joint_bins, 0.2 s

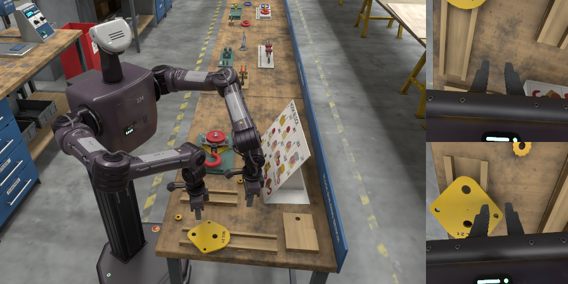R joints 96 18 -109 100 -70 1 131, 441 -31 940, 3 2 -100, -64 77 0, 24. L joints 102 12 -116 65 -73 22 3, 587 91 991, -3 -2 -100, -64 77 0, 24. Torso joints 789. Base. Camera 984 -700 1920, -46 66 -60, 82 57 -1

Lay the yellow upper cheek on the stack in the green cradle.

128 128 128 128 128 128 128 55 128 128 128 128 128 128 128 55 128 128 132 112
